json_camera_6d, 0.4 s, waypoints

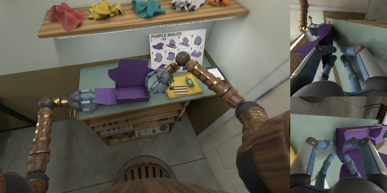R 43 -59 891, -60 54 59, -71 -70 -7, 57, tips 0 -39 179, 39 0 178, 0 38 178, -39 0 179. L -309 22 862, 92 -7 40, 0 99 17, 26, tips 0 23 179, 23 0 179, 0 -23 179, -23 0 179. Base. Head -7 57. Camera 1644, 0 -54 -84
{"right": {"position": [0.043, -0.059, 0.891], "rotation": [-0.374, 0.458, -0.807, -0.708, -0.702, -0.071], "gripper": 0.057, "thumb": [0.000, -0.039, 0.179], "index": [0.039, 0.000, 0.178], "middle": [0.000, 0.038, 0.178], "ring": [-0.039, 0.000, 0.179]}, "left": {"position": [-0.309, 0.022, 0.862], "rotation": [0.402, 0.155, -0.902, 0.000, 0.986, 0.170], "gripper": 0.026, "thumb": [0.000, 0.023, 0.179], "index": [0.023, 0.000, 0.179], "middle": [0.000, -0.023, 0.179], "ring": [-0.023, 0.000, 0.179]}, "base": [0.000, 0.000, 0.000], "head": [-0.128, 0.998]}

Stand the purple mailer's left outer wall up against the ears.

{"right": {"position": [0.032, -0.052, 0.897], "rotation": [-0.429, 0.509, -0.746, -0.763, -0.647, -0.002], "gripper": 0.055, "thumb": [0.000, -0.039, 0.179], "index": [0.034, -0.006, 0.178], "middle": [-0.006, 0.036, 0.179], "ring": [-0.038, 0.000, 0.179]}, "left": {"position": [-0.308, 0.021, 0.862], "rotation": [0.401, 0.155, -0.903, 0.001, 0.986, 0.170], "gripper": 0.026, "thumb": [0.000, 0.022, 0.179], "index": [0.023, 0.000, 0.179], "middle": [0.000, -0.023, 0.179], "ring": [-0.023, 0.000, 0.179]}, "base": [0.000, 0.000, 0.000], "head": [-0.127, 0.998]}
